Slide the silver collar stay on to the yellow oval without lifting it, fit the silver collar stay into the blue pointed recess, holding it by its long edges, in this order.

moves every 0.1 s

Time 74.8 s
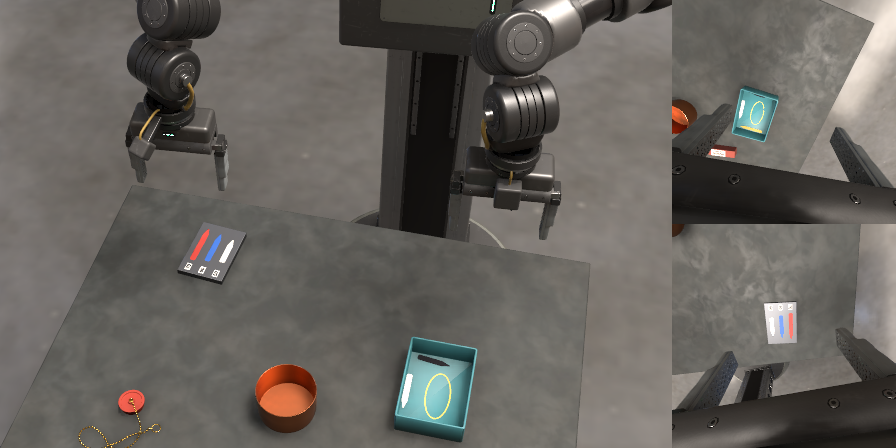C548 R446761507500600500401500513110e422677562 L558752476500600500599500487110e603675519

hold
B500500496
B500500486
B500500472
R498500501 B500500458
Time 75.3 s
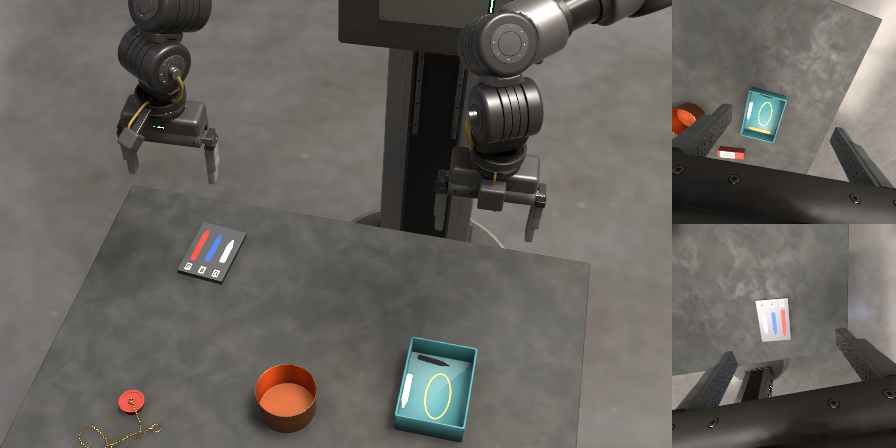C548 R440761512500600500402500518110e420677567 L551752475500600500598500482110e600675517

R497500502 L497499501 B500500446
L497499501 B500500436
R499500502 L498499501 B500500428
L499500501 B500500422
B500500420
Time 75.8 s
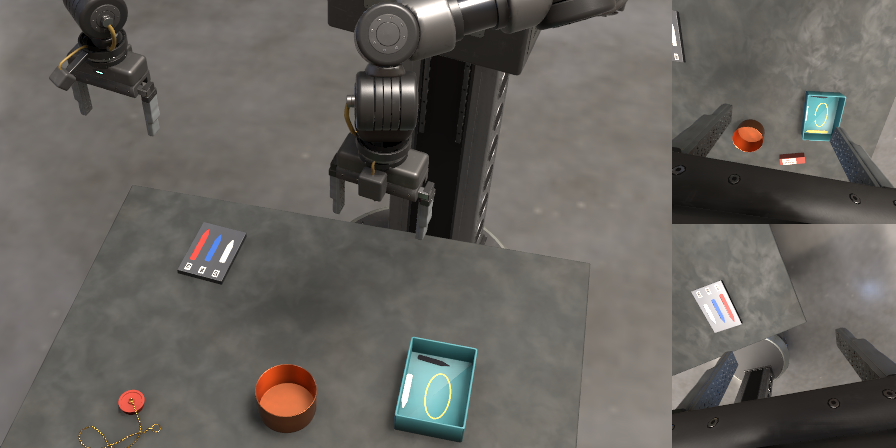C548 R416761544500600500409500542110e410677599 L513752481500600500591500458110e573675509

B500500422
B500500426
B500500431
B500500440
B500500450
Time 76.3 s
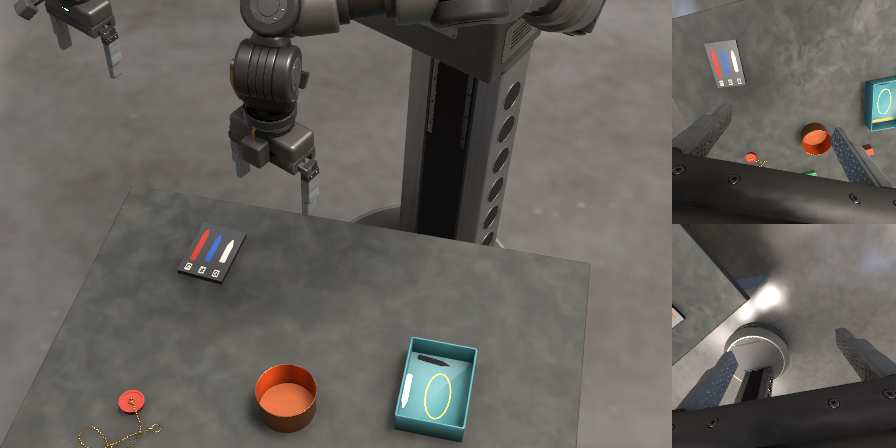C548 R400761579500600500422500563110e408677636 L479752495500600500578500437110e542675507

L502500499 B500500463
R501500498 B500500477
L502500498
R502499497 L502500498
R501499498
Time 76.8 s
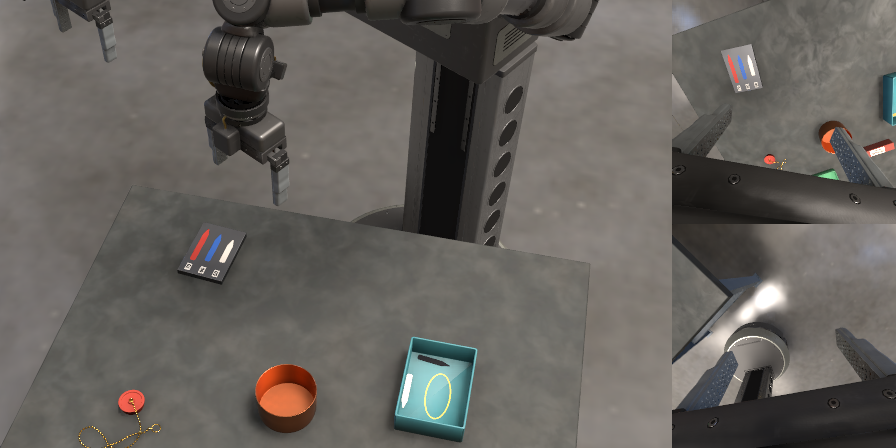C548 R398761588500600500426500567110e410677647 L472752499500600500574500433110e534675508

hold
hold
L501500499500501500460
L511504491500506500460
L523509481500511500460
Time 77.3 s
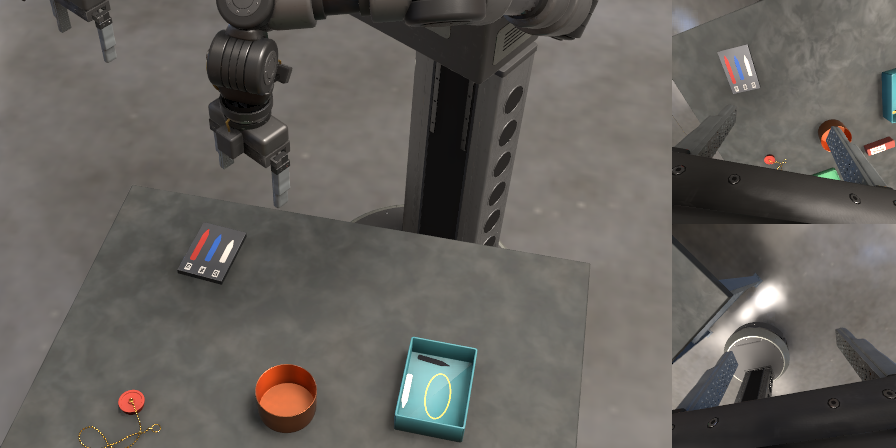C548 R397761588500600500426500567110e410677647 L474753497500600500571500430093e535675507

L537515471500518500460
L545518464500522500460
L549520461500525500460e543502472
L548520462500525500460e542503476
L548522462500525500471e540505479
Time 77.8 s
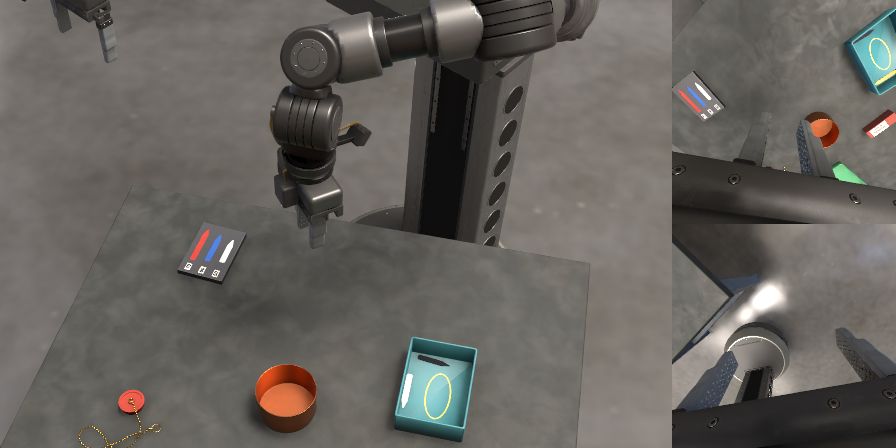C548 R398761587500600500426500567110e410677646 L496762479500600500540500408023e554676494

L547523462500525500500e540514476
L548525462500525500500e539518477
L547526463500525500500e538523477
L547529463500525500500e536524480
L544531464499525500500e533528481
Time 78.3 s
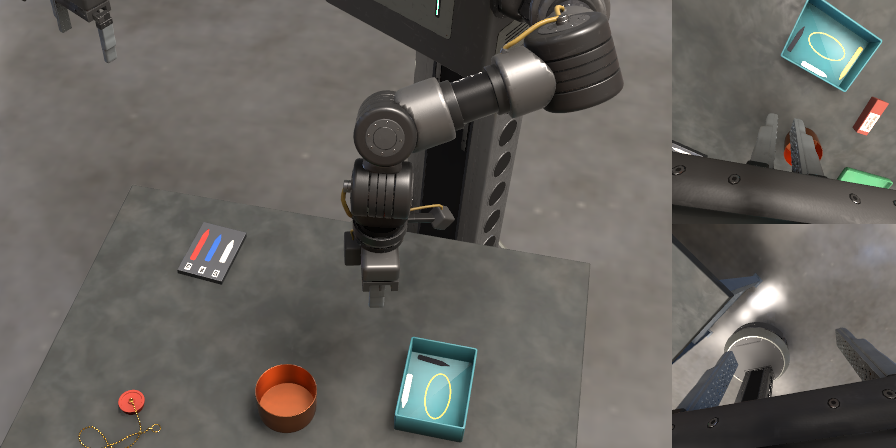C548 R398761587500600500426500567110e410677647 L519775461500600501499501400016e572685483

L538533469499521500500e527527485
R500500500 L530533476499517500500e520526488
L519529485e513525490
L510523492500504500500
L504513497
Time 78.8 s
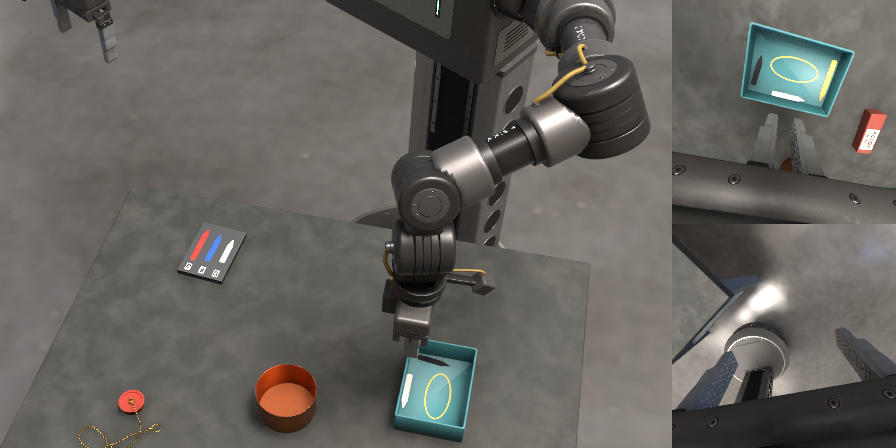C548 R398761587500600500426500567110e410677646 L530789452500600500479500402016e582697478

hold
hold
hold
hold
L503515498
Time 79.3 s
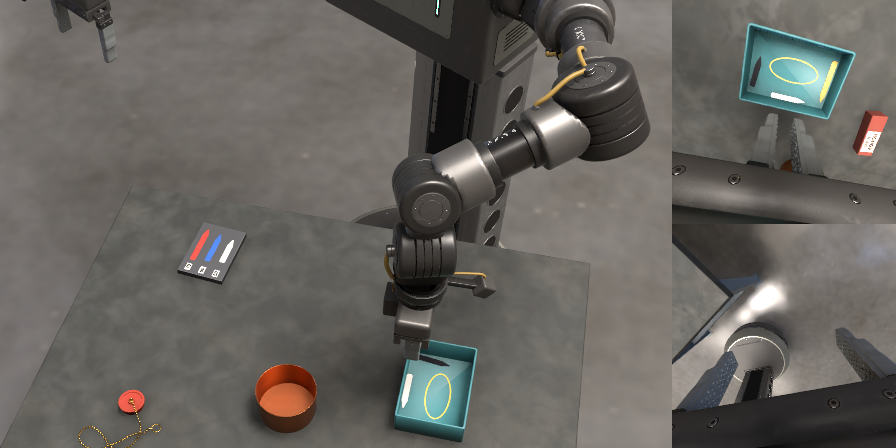C548 R398761587500600500426500567110e410677646 L530789452500600500479500402016e582698477

L506530496e502523494
L506544496500501499500e501535492
L503547497e497532494
L500541499500501500500e495527496
L497529500e495518498
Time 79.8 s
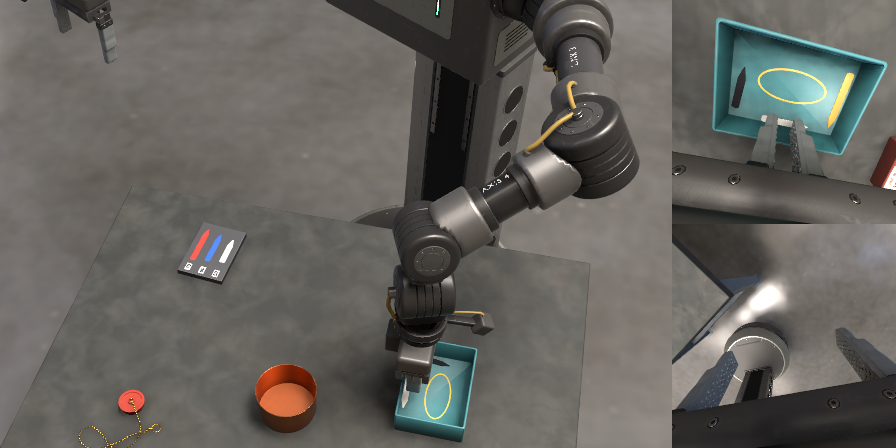C548 R398761587500600500426500567110e410677646 L531809451500600501478501402016e581711475

L497517501e496512499
L498511501e499510499
L500507501e501509499
L500505500e502508499
Le503506499
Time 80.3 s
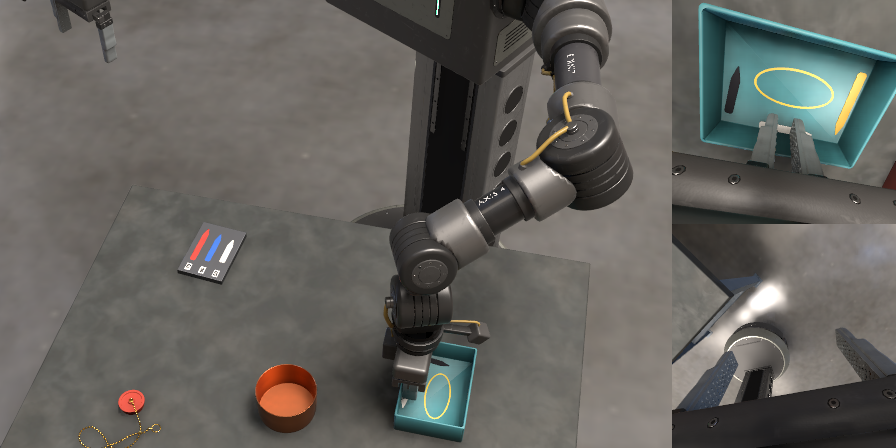C548 R398761587500600500426500567110e410677646 L531813451500600500478500402015e580716474

hold
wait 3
L501501500
L503501500
L504501499
L505501499
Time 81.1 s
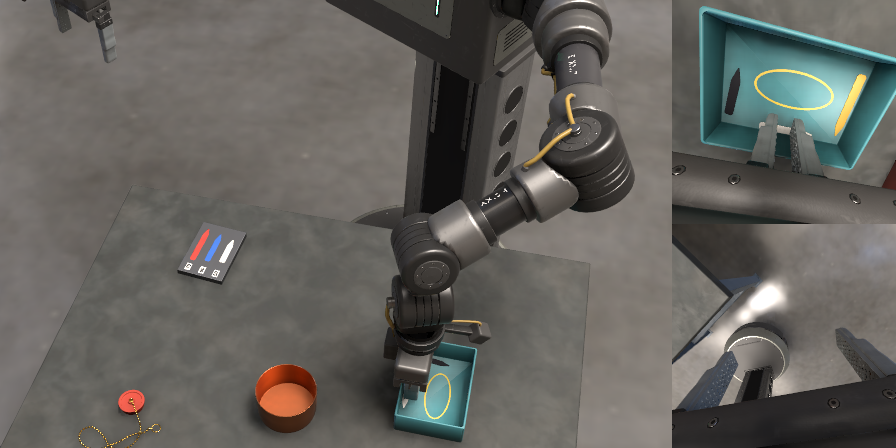C548 R398761587500600500426500567110e410677646 L531813451500600500478500402016e581717474

L504501499
L505501499
L504501499
L504501499
L504501500
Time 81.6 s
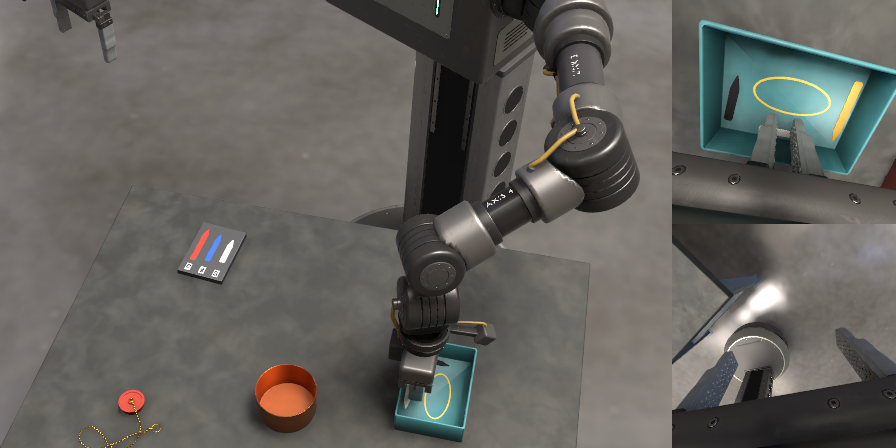C548 R398761587500600500426500567110e410677646 L533813451500600500478500402016e583717474

L505501499
hold
hold
hold
hold
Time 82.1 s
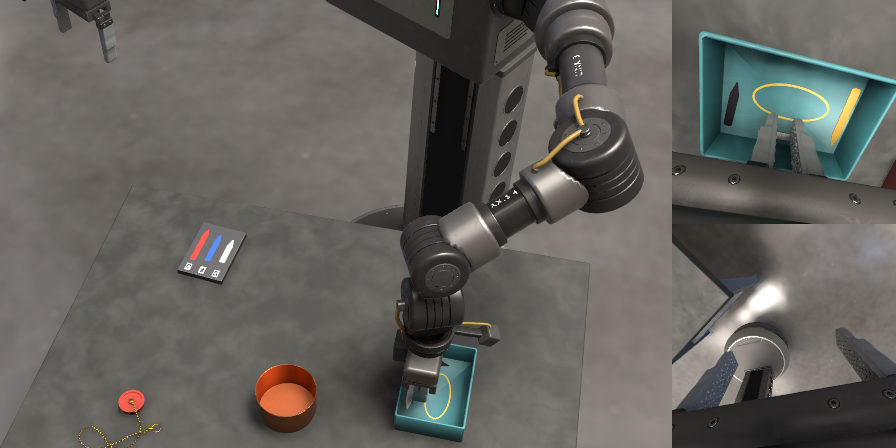C548 R398761587500600500426500567110e410677646 L534814450500600500478500402016e584717474

hold
hold
L499500500
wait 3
L500497501
L499494501
L493494501
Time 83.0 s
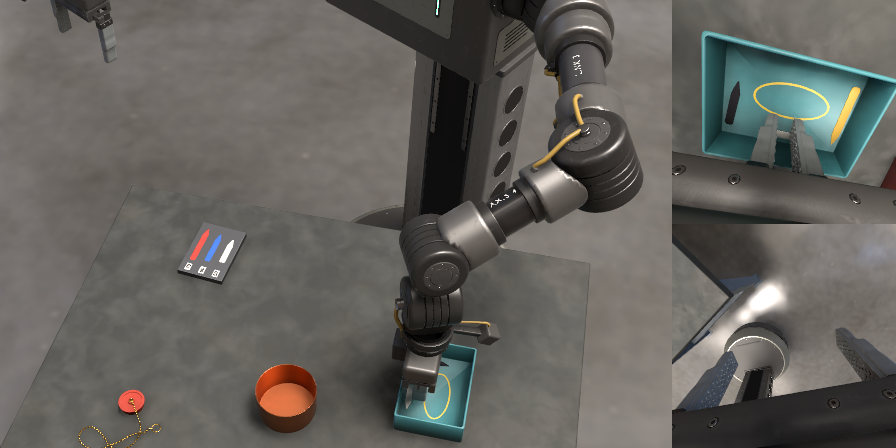C548 R398761587500600500426500567110e410677646 L534813451500600500478500402016e584716474

L488497502
L489502502
L495505501
L499505500
L500503500
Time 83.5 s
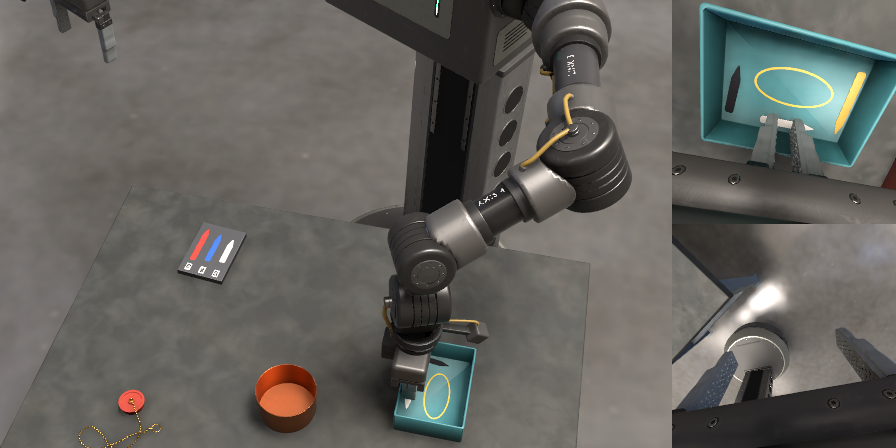C548 R398761587500600500426500567110e410677646 L530813451500600500478500402016e580717474

L502502500
L503501500
L504501500
L505501499
L505501499
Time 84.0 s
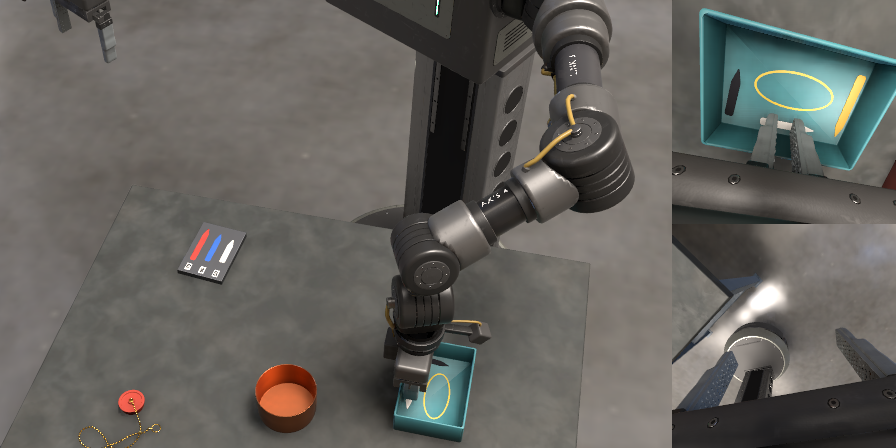C548 R398761587500600500426500567110e410677646 L531813451500600500478500402016e582717474

L505501499
L504501499
L504501499
L504501499
L505501499
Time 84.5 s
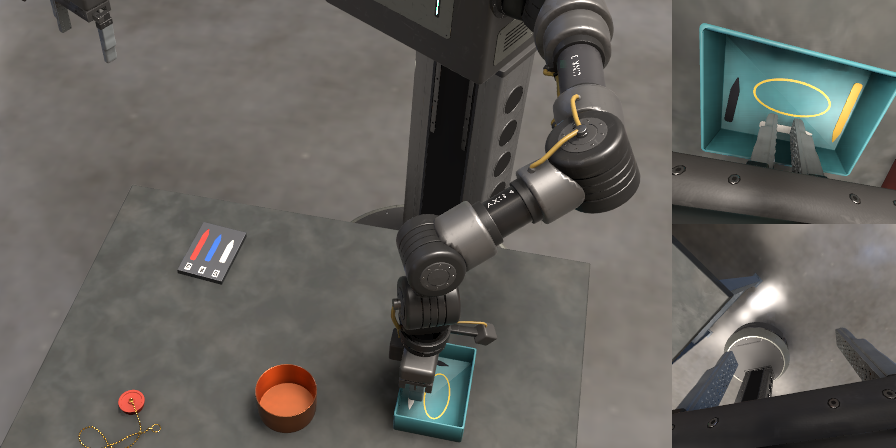C548 R398761587500600500426500567110e410677646 L533813451500600500478500402016e583717474

L505501499
L505501499
L504501500
L504501500
L504501499
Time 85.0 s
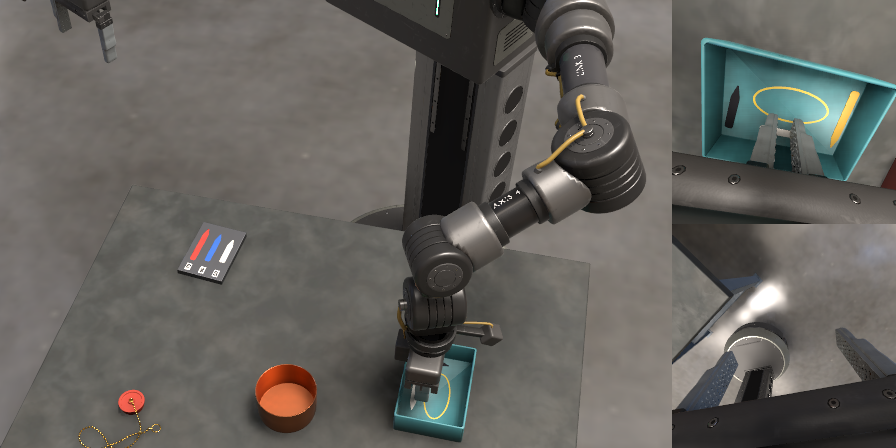C548 R398761587500600500426500567110e410677646 L535813451500600500478500402016e585717474

L504501499
L504501499
L504501499
hold
hold
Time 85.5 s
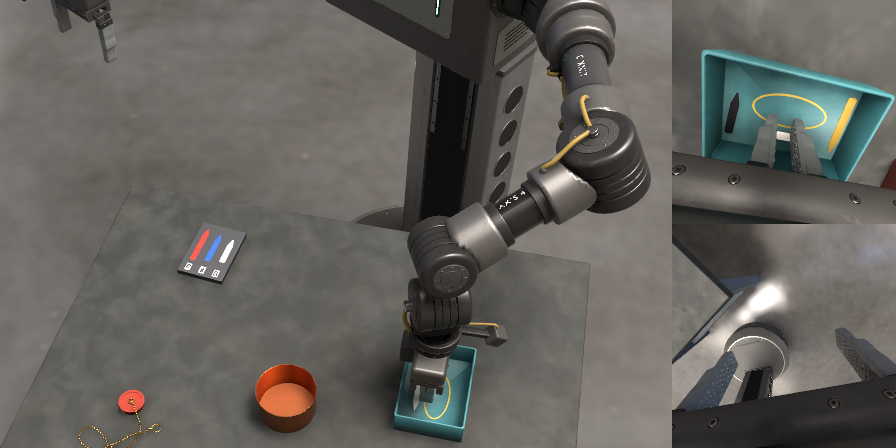C548 R398761587500600500426500567110e410677646 L537814450500600500478500402016e586717474

hold
L500500500
hold
L500498500
L501495500e499492501
L495494501e495492501
L484496503e486496501
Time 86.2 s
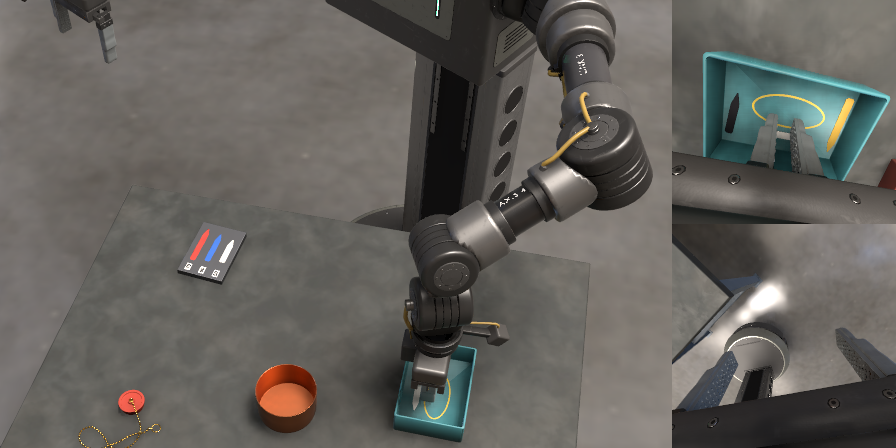C548 R398761587500600500426500567110e410677646 L537812450500600500478500402016e586715474

L480499504e485503500
L487504503e489504500
L497505500
L501505500
hold
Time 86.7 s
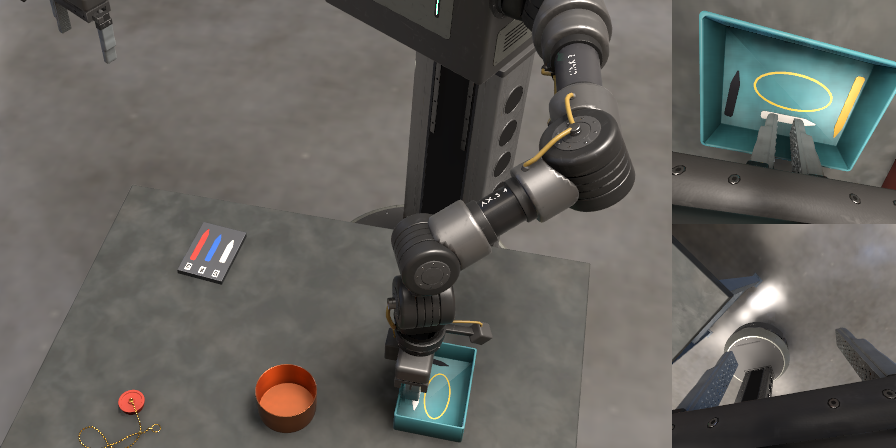C548 R398761587500600500426500567110e410677646 L532813451500600500478500402016e581716474

L502501500
L503501500
L504501500
L504501499
L504501499
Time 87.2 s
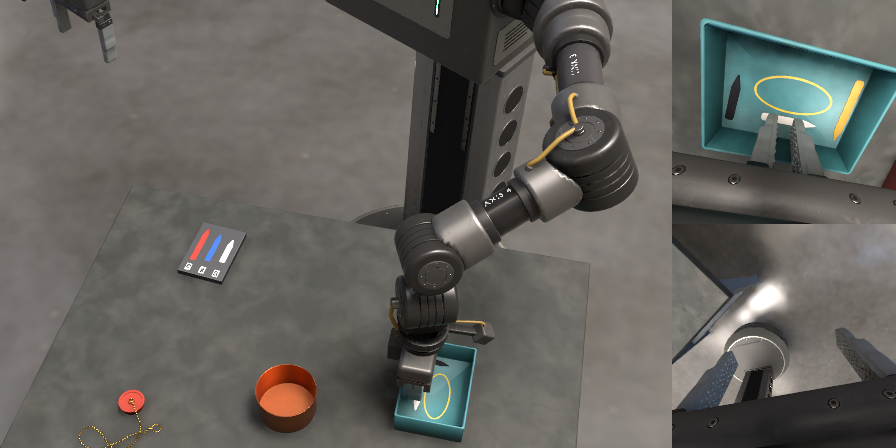C548 R398761587500600500426500567110e410677646 L533813451500600500478500402016e582716474

L504501499
L504501500
L503501500
hold
hold
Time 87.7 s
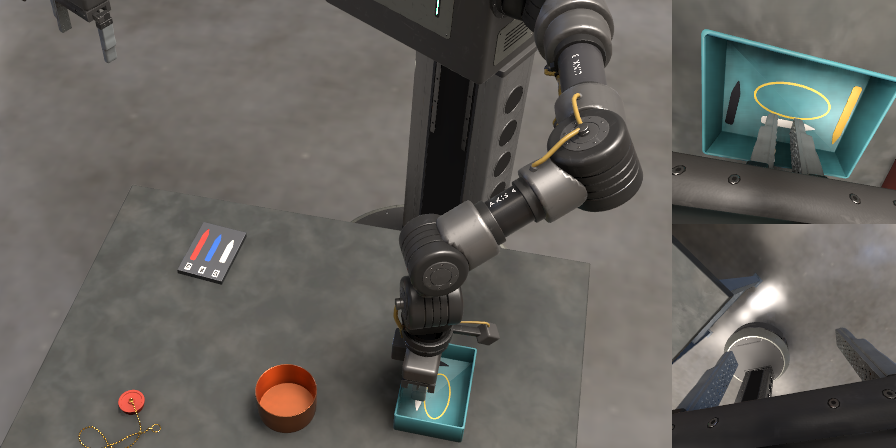C548 R398761587500600500426500567110e410677646 L534813451500600500478500402016e584716474

L501501499
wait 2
L500498500
L500495500500502500497
L500494500500511500500
L500496500500523500500
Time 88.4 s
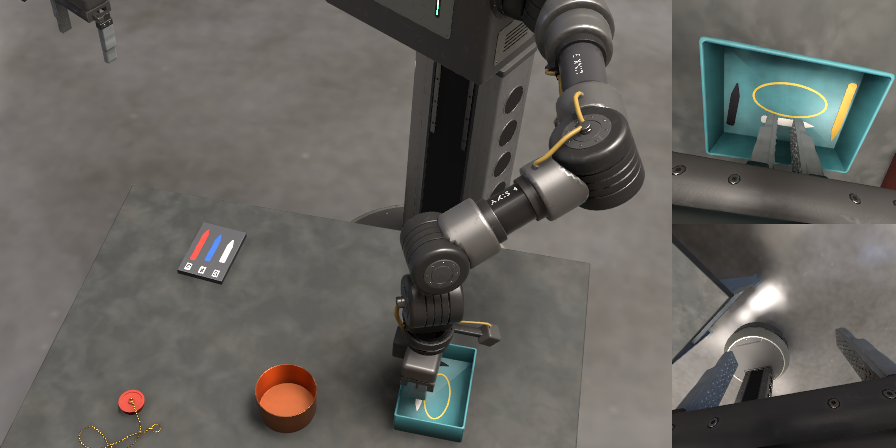C548 R398761587500600500426500567110e410677646 L534812451500600500470500405016e584716474

L500499500500535500500
L499500500500544500500
L499500500500548500500e500498500
L500499500500549500500
L500499499500550500500e501501500
